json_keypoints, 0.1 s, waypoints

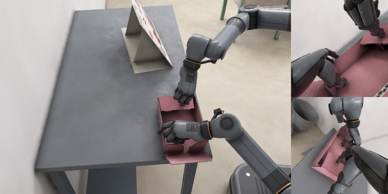R 584 -53 82, 35 -14 -92, -2 99 -16, 62, tips 15 -22 118, 25 69 126, 6 44 75, -13 40 67. L 616 109 35, 47 -2 -88, -88 2 -48, 37, tips 18 -14 124, 28 -92 124, 6 -43 73, -13 -41 65. Base. Camera 630 673 845, 9 -68 -72, -99 -10 -3
{"right": {"points": [541.8, -35.4, 192.6, 585.2, -93.1, 88.4, 583.5, -12.2, 75.1], "thumb": [15.1, -22.3, 117.9], "index": [25.5, 68.6, 125.8], "middle": [5.6, 43.8, 74.7], "ring": [-13.1, 40.3, 66.7]}, "left": {"points": [559.2, 111.4, 140.3, 591.0, 109.1, 21.2, 641.3, 108.2, 48.3], "thumb": [17.6, -13.8, 123.6], "index": [27.7, -91.6, 124.5], "middle": [5.6, -43.3, 73.5], "ring": [-13.2, -40.7, 65.4]}, "base": [0.0, 0.0, 0.000]}

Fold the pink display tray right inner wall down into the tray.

{"right": {"points": [547.4, -37.8, 188.9, 589.9, -93.9, 84.0, 588.2, -16.0, 71.3], "thumb": [14.9, -22.6, 118.1], "index": [24.7, 63.0, 124.7], "middle": [5.6, 43.7, 75.0], "ring": [-13.1, 40.1, 66.9]}, "left": {"points": [564.3, 108.3, 137.4, 592.5, 106.9, 16.4, 649.3, 105.7, 46.8], "thumb": [16.5, -4.3, 123.6], "index": [27.4, -87.6, 124.9], "middle": [5.6, -43.3, 73.6], "ring": [-13.2, -40.7, 65.5]}, "base": [0.2, 0.0, -0.001]}
